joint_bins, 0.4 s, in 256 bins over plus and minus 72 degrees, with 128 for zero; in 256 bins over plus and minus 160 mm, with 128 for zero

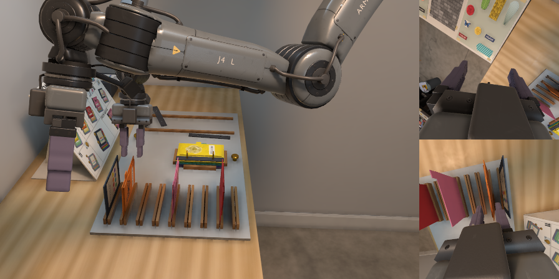R joints 57 34 -101 88 -37 -20 68, 440 -95 971, 16 31 -94, 89 -45 0, 29. L joints 33 9 -11 79 -28 -99 24, 635 266 1177, 25 28 -93, -12 -94 -31, 94. Torso joints 786. Base. Camera 657 779 1496, -39 -78 -48, -90 43 4

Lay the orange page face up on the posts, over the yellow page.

123 121 127 114 133 132 122 78 128 128 128 128 128 128 128 255 128 128 128 128
